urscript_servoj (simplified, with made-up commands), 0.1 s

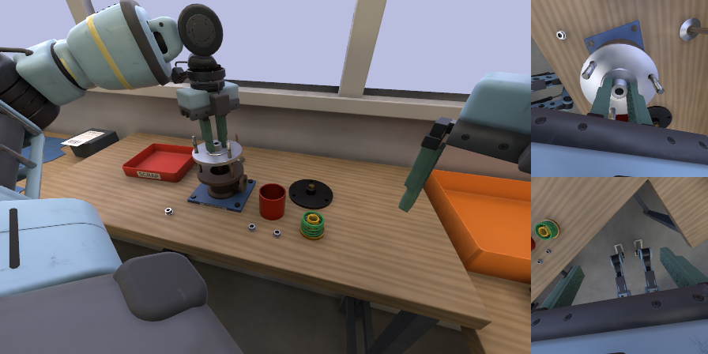R joints 153 9 -84 87 120 -101 82, 432 17 207, 0 0 -100, 0 -100 0, 110. L joints 6 107 47 106 110 -103 119, 425 447 140, -1 0 -100, 100 0 -1, 22. Torso joints 320. Camera 203 63 357, 57 58 -58, 71 -70 0
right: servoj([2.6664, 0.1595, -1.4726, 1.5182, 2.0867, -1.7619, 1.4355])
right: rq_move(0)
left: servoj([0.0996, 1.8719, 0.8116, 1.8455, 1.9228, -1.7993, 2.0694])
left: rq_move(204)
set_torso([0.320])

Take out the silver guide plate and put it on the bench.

right: servoj([2.6665, 0.1603, -1.4724, 1.5197, 2.0868, -1.7614, 1.4361])
left: servoj([0.1410, 1.9287, 0.8325, 1.7787, 1.9794, -1.8558, 2.0546])
left: rq_move(255)
